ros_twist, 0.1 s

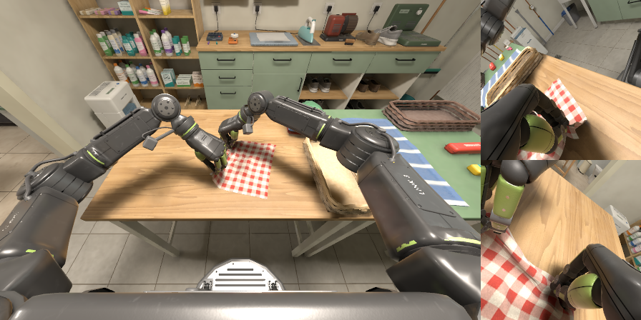R 559 42 24, 1 0 -100, 24 97 0, 0, tips 13 46 123, 21 48 125, 5 49 126, -13 47 121, -28 49 110. L 409 84 62, -2 -7 -100, 38 92 -7, 0, tips 13 -48 120, 19 -56 126, 4 -53 124, -13 -49 122, -28 -51 109. Base. Head 0 50. Camera 100 1 480, 64 0 -77, 0 -100 0

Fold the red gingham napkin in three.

right_twist: {linear: {x: -0.005, y: -0.009, z: 0.036}, angular: {x: 0.00, y: 0.00, z: 0.00}}
right_gripper: {position: 0.000}
right_thumb: {thumb_x: 0.000, thumb_y: 0.000, thumb_z: 0.000}
right_index: {index_x: 0.000, index_y: 0.000, index_z: 0.000}
right_middle: {middle_x: 0.000, middle_y: 0.000, middle_z: 0.000}
right_ring: {ring_x: 0.000, ring_y: 0.000, ring_z: 0.000}
right_little: {little_x: 0.000, little_y: 0.000, little_z: 0.000}
left_twist: {linear: {x: 0.000, y: 0.000, z: 0.000}, angular: {x: 0.00, y: 0.00, z: 0.00}}
left_gripper: {position: 0.000}
left_thumb: {thumb_x: 0.000, thumb_y: 0.000, thumb_z: 0.000}
left_index: {index_x: 0.000, index_y: 0.000, index_z: 0.000}
left_middle: {middle_x: 0.000, middle_y: 0.000, middle_z: 0.000}
left_ring: {ring_x: 0.000, ring_y: 0.000, ring_z: 0.000}
left_little: {little_x: 0.000, little_y: 0.000, little_z: 0.000}
cmd_vel: {linear: {x: 0.000, y: 0.000}, angular: {z: 0.00}}
head: {pan: 0.00, tilt: 0.00}
